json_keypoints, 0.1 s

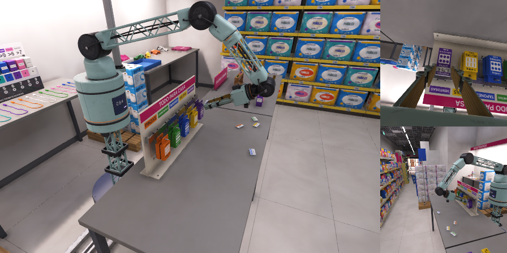R 687 154 1045, -90 0 -44, 0 -100 -1, 53. Base. Camera 1068 -979 1574, -36 79 -50, 91 41 -1
{"arm": {"points": [794.8, 153.4, 1097.9, 687.0, 190.1, 1045.2, 687.0, 117.5, 1044.8]}, "base": [0.0, 0.0, 0.000]}

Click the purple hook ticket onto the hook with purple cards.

{"arm": {"points": [785.4, 154.0, 1099.6, 677.8, 186.2, 1046.8, 677.7, 122.6, 1046.4]}, "base": [0.0, 0.1, 0.000]}
